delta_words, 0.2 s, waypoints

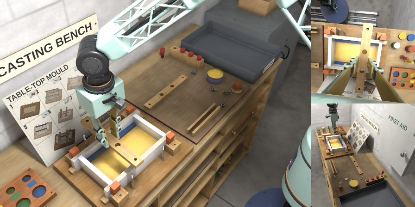R -161 808 666, 1 100 1, -68 2 -73, 34. Camera 996, 0 70 72, 100 0 0

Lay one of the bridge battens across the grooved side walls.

R left 14 down 12 near 19 tipnear 1 ccw 1 tipleft 1 close 6
